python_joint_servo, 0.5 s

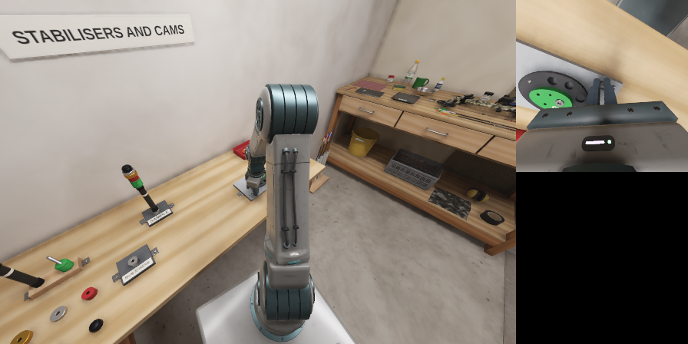R joints 29 24 9 120 -6 37 -57, 455 -151 27, -1 1 -100, -66 75 1, 7. Torso joints 448. Base. Camera -5 108 645, 63 -37 -68, -51 -86 0
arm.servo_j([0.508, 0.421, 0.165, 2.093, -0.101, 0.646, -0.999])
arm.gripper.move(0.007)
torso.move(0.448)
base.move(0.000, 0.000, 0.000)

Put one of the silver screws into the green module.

arm.servo_j([0.507, 0.366, 0.157, 2.052, -0.076, 0.732, -0.957])
arm.gripper.move(0.000)
